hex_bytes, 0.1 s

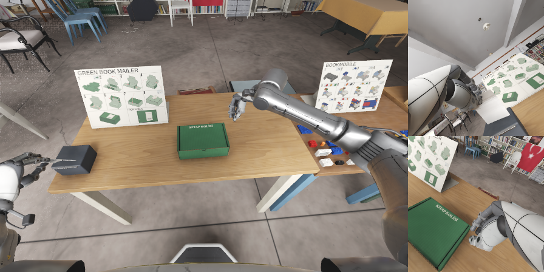R 135 512 537, -23 95 -21, -30 13 94, 10, tips 16 37 134, 25 64 135, 7 64 135, -11 65 132. L -556 494 290, -7 58 81, 5 81 -58, 0, tips 18 -44 134, 25 -56 136, 6 -58 135, -12 -54 131. Base. Head 0 50. Camera 677, 0 77 64, 100 0 0

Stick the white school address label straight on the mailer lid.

800800800800800800E7380080080080080080080080080080080080090B7CE831800800800FFF800800800800800800800800800800800800800800800800800
